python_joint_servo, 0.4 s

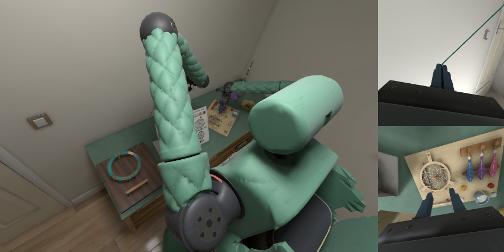R joints 74 80 -102 104 80 -64 3, 621 -611 170, 0 1 -100, 40 -92 -1, 41. L joints 121 -15 -132 95 65 -104 -45, 786 -160 514, 78 61 -13, -60 79 12, 2. Torso joints 920. Base. Camera 62 371 1130, 42 -49 -76, -61 -78 16
right.servo_j([1.296, 1.395, -1.772, 1.807, 1.398, -1.121, 0.046])
right.gripper.move(0.041)
left.servo_j([2.104, -0.258, -2.309, 1.659, 1.130, -1.817, -0.786])
left.gripper.move(0.002)
torso.move(0.920)
base.move(0.000, 0.000, 0.000)

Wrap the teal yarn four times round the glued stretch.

right.servo_j([1.295, 1.396, -1.772, 1.807, 1.398, -1.120, 0.045])
left.servo_j([2.104, -0.259, -2.309, 1.658, 1.130, -1.818, -0.784])
left.gripper.move(0.005)
